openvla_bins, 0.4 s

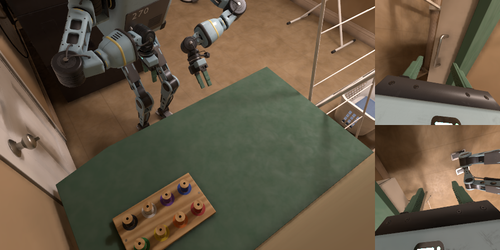R -173 -235 1134, 0 58 82, -56 -68 48, 69. L 91 -201 1220, 41 90 16, 35 0 -94, 70. Base. Camera 1645, 0 -58 -81

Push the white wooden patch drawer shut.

128 128 128 128 128 128 161 126 123 127 128 128 128 162 128 128 128
